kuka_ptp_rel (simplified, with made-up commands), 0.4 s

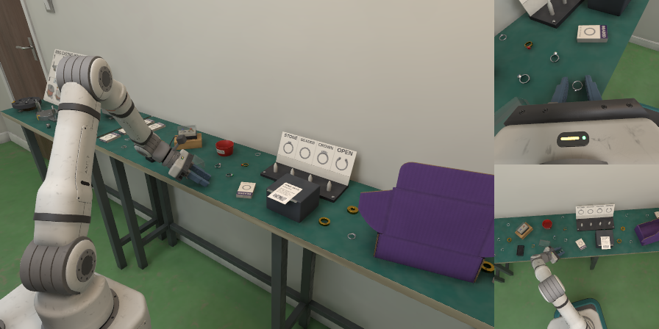R joints -19 34 112 -69 58 -42, 596 1 815, 31 -73 -61, -92 -39 0, 32. Torso joints 353. Base. Camera -222 -592 1442, 77 41 -50, 45 -89 -3

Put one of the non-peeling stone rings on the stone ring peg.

PTP_REL {A1 0.03, A2 -0.16, A3 -0.04, A4 0.08, A5 -0.12, A6 -0.05}
GRIP(29.4)
